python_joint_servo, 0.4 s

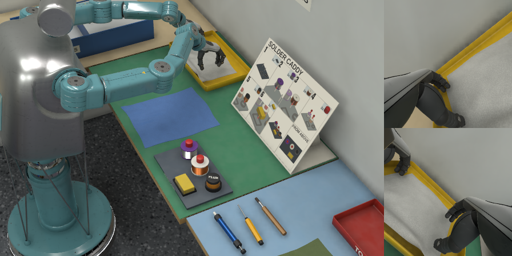R joints 96 5 -82 55 48 -67 56, 718 -31 55, 2 1 -100, 100 -2 2, 55, tips 15 12 124, 21 82 125, 4 82 125. L joints 89 17 -74 52 45 -64 49, 749 178 19, 0 0 -100, -99 -17 0, 71, tips 16 -3 124, 22 -89 125, 4 -88 125. Torso joints 189. Base. Camera -249 -1717 1475, 34 66 -67, 88 -47 0
right.servo_j([1.667, 0.084, -1.428, 0.953, 0.843, -1.175, 0.978])
right.gripper.move(0.055)
right.move_thumb(0.015, 0.012, 0.124)
right.move_index(0.021, 0.082, 0.125)
right.move_middle(0.004, 0.082, 0.125)
left.servo_j([1.562, 0.303, -1.296, 0.912, 0.790, -1.115, 0.854])
left.gripper.move(0.071)
left.move_thumb(0.016, -0.003, 0.124)
left.move_index(0.022, -0.089, 0.125)
left.move_middle(0.004, -0.088, 0.125)
torso.move(0.189)
base.move(0.000, 0.000, 0.000)

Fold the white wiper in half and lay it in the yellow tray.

right.servo_j([1.667, 0.083, -1.428, 0.951, 0.843, -1.175, 0.977])
right.move_thumb(0.015, 0.011, 0.124)
right.move_middle(0.004, 0.081, 0.125)
left.servo_j([1.554, 0.316, -1.296, 0.930, 0.792, -1.108, 0.845])
left.gripper.move(0.078)
left.move_thumb(0.016, 0.002, 0.123)
left.move_index(0.022, -0.091, 0.125)
left.move_middle(0.004, -0.091, 0.125)
